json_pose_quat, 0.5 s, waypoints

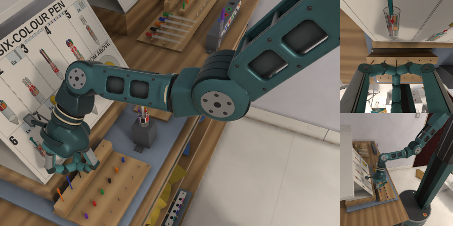R 541 114 100, 0 0 -100, -45 -90 0, 0, tips 0 -7 137, 8 5 137, -8 5 137. Base. Camera 146 419 760, 32 -61 -73, -89 -46 0
{"arm": {"position": [0.541, 0.114, 0.100], "rotation": [0.000, 0.974, -0.229, -0.001], "gripper": 0.000, "thumb": [0.000, -0.007, 0.137], "index": [0.008, 0.005, 0.137], "middle": [-0.008, 0.005, 0.137]}, "base": [0.000, 0.000, 0.000]}

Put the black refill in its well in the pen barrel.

{"arm": {"position": [0.540, 0.109, 0.139], "rotation": [0.000, 0.968, -0.250, -0.001], "gripper": 0.001, "thumb": [0.000, -0.001, 0.132], "index": [-0.001, 0.000, 0.129], "middle": [0.001, -0.001, 0.129]}}
